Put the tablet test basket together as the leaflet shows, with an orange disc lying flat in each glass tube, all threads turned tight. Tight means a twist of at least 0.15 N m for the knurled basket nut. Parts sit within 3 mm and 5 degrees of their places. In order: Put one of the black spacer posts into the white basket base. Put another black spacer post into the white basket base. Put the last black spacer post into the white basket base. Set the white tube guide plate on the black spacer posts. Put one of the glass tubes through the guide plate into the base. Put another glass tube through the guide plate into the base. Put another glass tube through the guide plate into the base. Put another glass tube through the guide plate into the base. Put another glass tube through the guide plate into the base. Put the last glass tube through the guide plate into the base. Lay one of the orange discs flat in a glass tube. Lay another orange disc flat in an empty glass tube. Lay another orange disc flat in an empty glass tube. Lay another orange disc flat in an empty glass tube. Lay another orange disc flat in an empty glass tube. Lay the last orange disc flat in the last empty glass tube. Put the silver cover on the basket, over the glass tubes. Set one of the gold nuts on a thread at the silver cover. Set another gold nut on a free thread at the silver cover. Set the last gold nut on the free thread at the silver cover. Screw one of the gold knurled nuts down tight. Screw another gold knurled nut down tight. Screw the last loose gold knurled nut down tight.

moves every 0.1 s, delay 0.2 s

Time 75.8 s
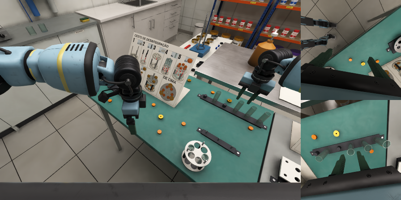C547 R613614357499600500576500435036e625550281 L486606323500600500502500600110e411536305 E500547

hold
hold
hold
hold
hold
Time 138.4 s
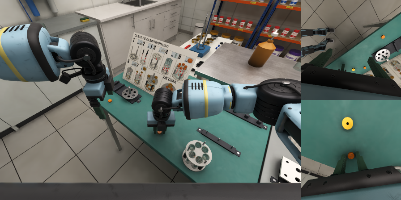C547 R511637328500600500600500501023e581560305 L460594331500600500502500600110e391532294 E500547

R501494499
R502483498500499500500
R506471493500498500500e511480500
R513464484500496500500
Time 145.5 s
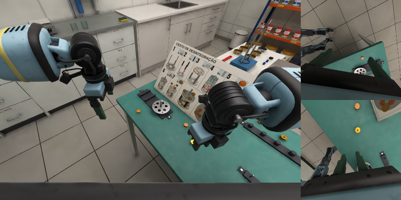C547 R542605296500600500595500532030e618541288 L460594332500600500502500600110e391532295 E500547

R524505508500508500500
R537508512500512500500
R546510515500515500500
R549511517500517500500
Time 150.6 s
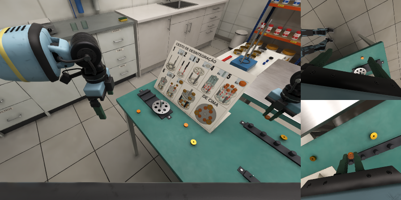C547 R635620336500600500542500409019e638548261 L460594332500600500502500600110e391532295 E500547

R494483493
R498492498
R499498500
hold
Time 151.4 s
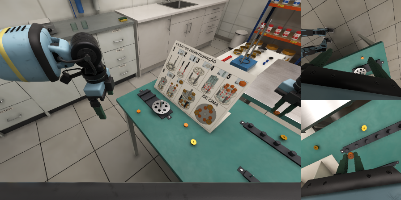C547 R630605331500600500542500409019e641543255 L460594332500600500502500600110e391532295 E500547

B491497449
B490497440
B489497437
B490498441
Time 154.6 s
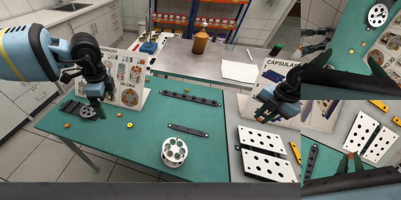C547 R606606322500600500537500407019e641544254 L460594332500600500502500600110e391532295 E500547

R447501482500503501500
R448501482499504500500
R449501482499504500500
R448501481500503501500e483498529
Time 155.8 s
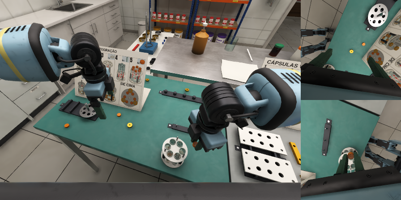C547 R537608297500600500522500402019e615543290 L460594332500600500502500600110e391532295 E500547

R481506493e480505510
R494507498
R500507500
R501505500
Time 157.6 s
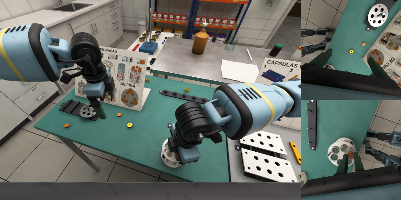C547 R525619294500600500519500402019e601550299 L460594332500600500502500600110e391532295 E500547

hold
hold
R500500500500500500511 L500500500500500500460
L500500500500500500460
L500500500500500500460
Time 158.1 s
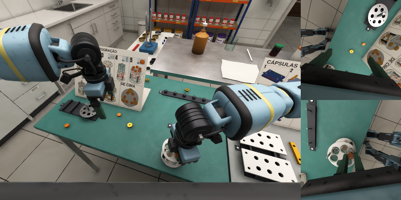C547 R525619294500600500519500402019e601551299 L460594332500600500502500600110e391532295 E500547

L500500500500500500460
L500500500500500500460
L500500500500500500466
hold
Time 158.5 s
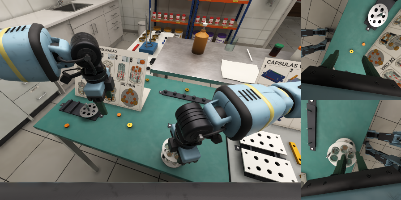C547 R525619294500600500519500402030e601551299 L460594332500600500502500600064e391532295 E500547

hold
R500494500 L498501503500503500500
R500483500 L495502508500508500500
R504476506 L492503512500513500500
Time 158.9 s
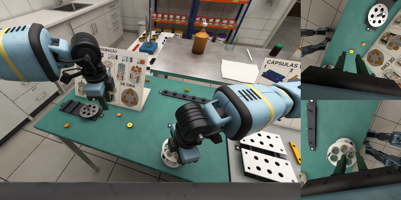C547 R525619294500600500519500402030e601551299 L460594332500600500502500600030e391532295 E500547

R511474517 L490503515500516500500
R519478528 L492504516500517500500
R526483536e522486486 L494504516500517501500
R529486540500500499500 L497504516500517501500
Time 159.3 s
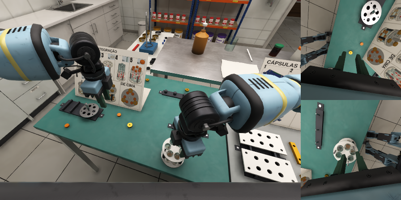C547 R528610297499600500519501402030e604545298 L457596337501600500520500598030e391534295 E500547

R530486542 L499504517500517500500
R529487541 L502506517501517500500
R530487541 L506510517501517500500
R530487542 L508520515500515500500
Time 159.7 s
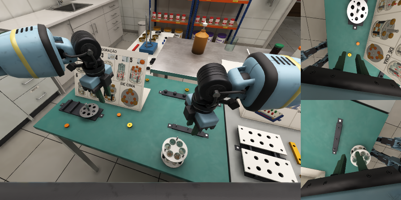C547 R540603314500600500519500402030e613540292 L455597344500600499545500589030e393536297 E500547

R530486542 L507535513500513500500
R526488536 L505547509500509500500
R518492525500500499500 L503549505500505500500e510521505
R510495515 L501546503501503500500
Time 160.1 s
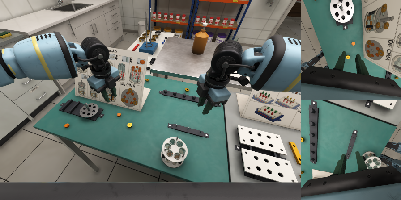C547 R553597332500600500519500402030e616539289 L458607350500600500564500577030e399541300 E500547

R504498506 L500540501
L500531500
L500517501
L500508500500500500500
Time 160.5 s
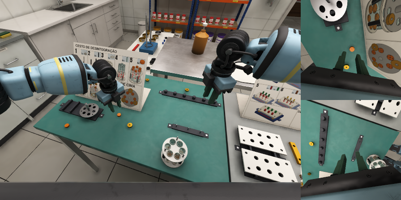C547 R559594340500600500519500402030e616538289 L458627352500600500568500573030e402551302 E500547

L500506499
hold
L500501500
hold
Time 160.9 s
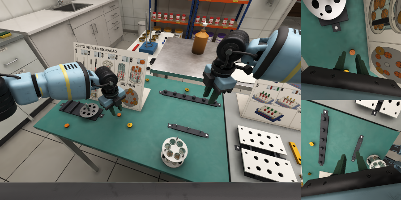C547 R559594340500600500519500402030e616538289 L458633352500600500568500573030e403554302 E500547

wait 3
L502504502
L503509504
L502512503
L501513501
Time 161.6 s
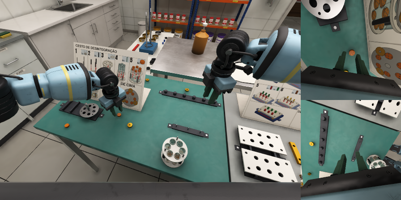C547 R559595340500600500519500402030e616538289 L459634353500600500568500573030e404554302 E500547

L500510500
L500506500
hold
hold
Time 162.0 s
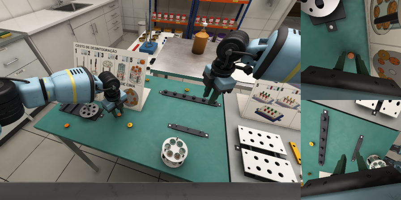C547 R559595340500600500519500402030e616538289 L459639353500600500568500573030e406557303 E500547

hold
L500500500500500500470
hold
hold
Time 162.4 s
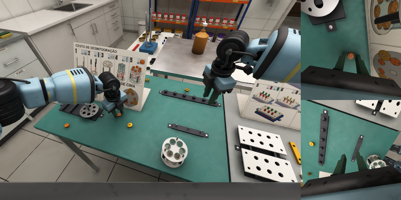C547 R559595340500600500519500402030e616538289 L459639353500600500568500573027e406558303 E500547

hold
L502494499
L504484497
L513477491
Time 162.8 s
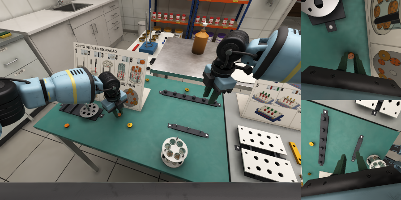C547 R559595340500600500519500402030e616538289 L459639353500600500568500573019e406558303 E500547

L527476481500501500500
R500500500 L536478475500502500500
L539479474500502500500
L539480473499502500500
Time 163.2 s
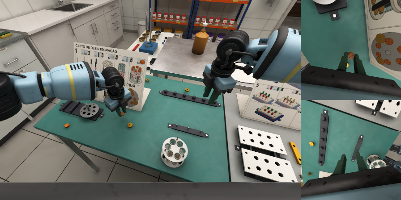C547 R559595340500600500519500402030e616538289 L468629347500600500569500572019e406553303 E500547

L540480472499502500500e520487508
Re500497500 L539482472500502500500e523487507
L540483473500502500500
L541483473
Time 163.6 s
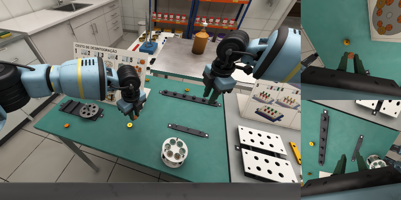C547 R558594339501600500519500402030e616538289 L485620335500600500571500570019e413548306 E500547

L540487472499502500500
L541488472
L541490471500502500500
L542492471500502500500
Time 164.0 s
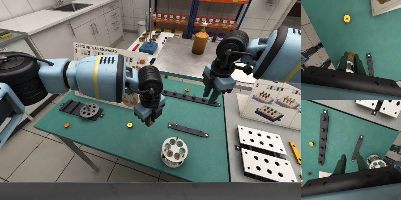C547 R558595340500600500519500402030e616538289 L503614323500600500573500568019e426545309 E500547

L542493471500502499500
L538495474500502499500
L532498478
L521501486500501500500
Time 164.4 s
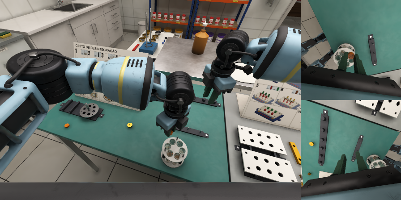C547 R558595340500600500519500402030e616538289 L521610310500600500575500566019e442544309 E500547

L509505494
L501507499
L499506500
L500504500
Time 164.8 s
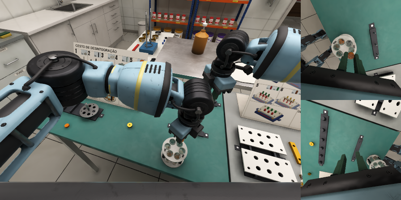C547 R558595340500600500519500402030e616538289 L529611304500600500576500565019e452544308 E500547

hold
hold
hold
hold
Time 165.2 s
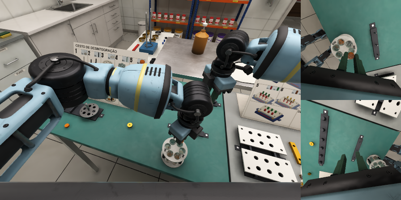C547 R558595340500600500519500402030e616538289 L529613304500600500576500565019e452545308 E500547

hold
L500507501
L501514501
L501514501
L500509500
L499507500
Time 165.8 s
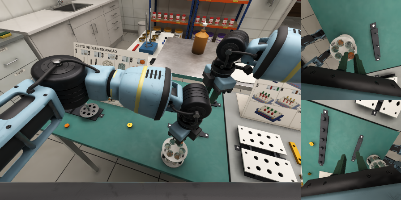C547 R558595340500600500519500402030e616538289 L529616305500600500576500565019e452547308 E500547

L499506501
L500505501
L500503500
hold
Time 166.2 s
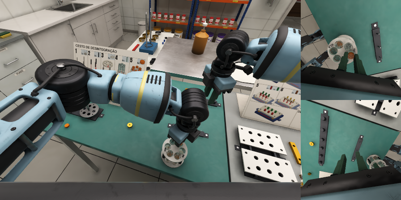C547 R558595340500600500519500402030e616538289 L529619305500600500576500565019e452549308 E500547

L500500500
hold
hold
L500500500500500500511
hold
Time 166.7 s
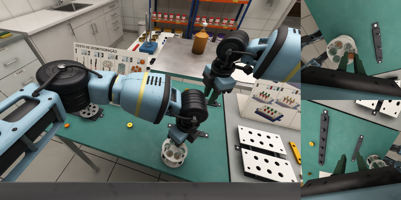C547 R558595340500600500519500402030e616538289 L529620305500600500576500565019e452550308 E500547

hold
hold
L500494500
L500483500
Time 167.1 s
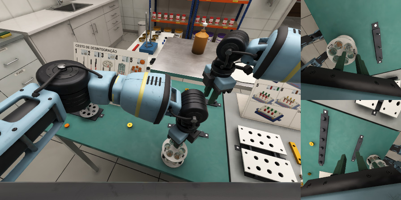C547 R558595340500600500519500402030e616538289 L529620305500600500576500565030e452550308 E500547

L492477502
L479478504
L465484508
L454491511e455489503
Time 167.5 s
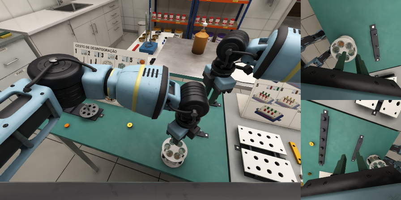C547 R558595340500600500519500402030e616538289 L526613306500600500576500565030e450546308 E500547

L448495512
L446497512
L446498513
L447500512
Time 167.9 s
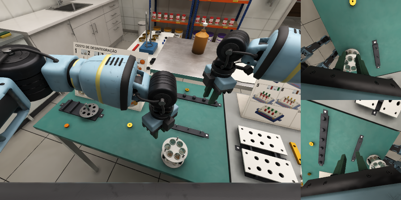C547 R558594339500600500519500402030e616538289 L506609310500600500576500565030e431541309 E500547

L447501512
L446501512
L446502513e455497479
L447504513
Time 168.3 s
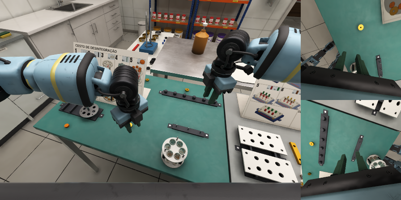C547 R558594339500600500519500402030e616538289 L482609316500600500576500565030e408541304 E500547

L447505512
L447507512
L448509512
L448511512
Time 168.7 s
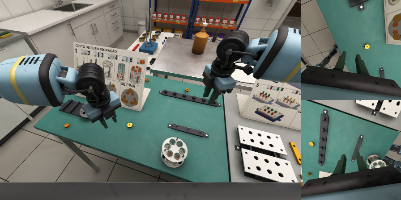C547 R558595340500600500519500402030e616538289 L458611322501600500576500565030e389541294 E500547

L448513512e475503475
L448515513e478503476
L450517513e482505478
L450519512e485506481
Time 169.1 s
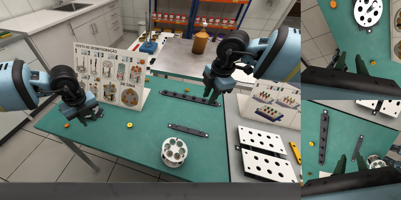C547 R558594340500600500519500402030e616538289 L435616327500600499576500565030e375543283 E500547

L450518512
L450519512
L453517512
L460517509501500501500
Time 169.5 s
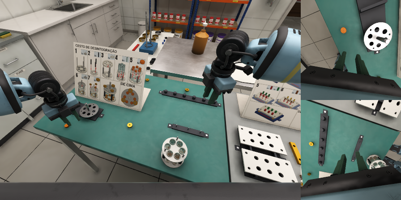C547 R558595339500600500519500402030e616538289 L412624333500600499576500565030e368546274 E500547

L473514506
L489511503
L498507501
L500505500
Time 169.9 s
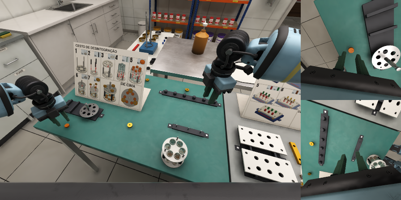C547 R558594339500600500519500402030e616538289 L398631336500600500576500565030e366549270 E500547

L500503500
hold
hold
hold
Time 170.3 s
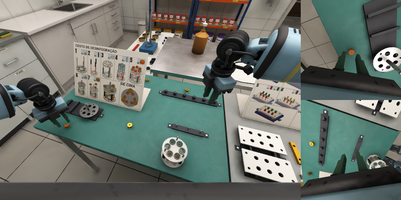C547 R558594340500600500519500402030e616538289 L397633336500600500576500565030e366550270 E500547

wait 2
L500505501
L500509502
L500512502
L500512501
L500509500
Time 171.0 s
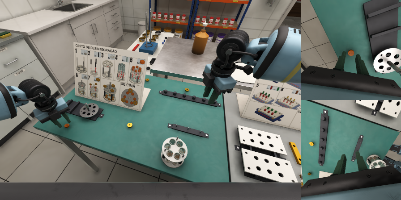C547 R558594340500600500519500402030e616538289 L398635337500600500576500565030e367551271 E500547

L501505500
L500503500
hold
hold
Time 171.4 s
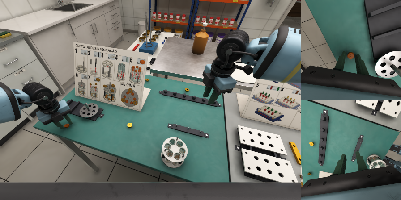C547 R558594339500600500519500402030e616538289 L398639337500600500576500565030e368552272 E500547

hold
L500500499500500500470
hold
L500500500
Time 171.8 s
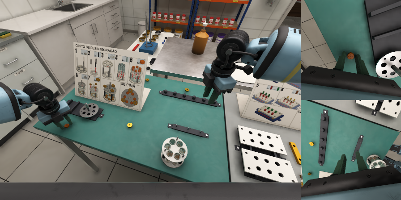C547 R558594340500600500519500402030e616538289 L398639337500600500576500565029e368553272 E500547

hold
L503494500500499500500
L506485499
L517481496500496500500e500490501
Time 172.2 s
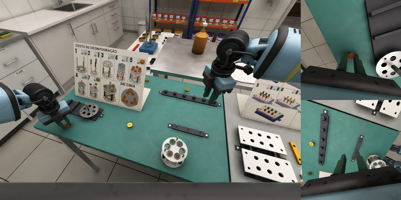C547 R558594339500600500519500402030e616538289 L398639337500600500576500565019e368552272 E500547

L535486492500491500500e504492506
L547490489499489500500e507496511
L551492488499488499500e510498515
L551492488500488499500
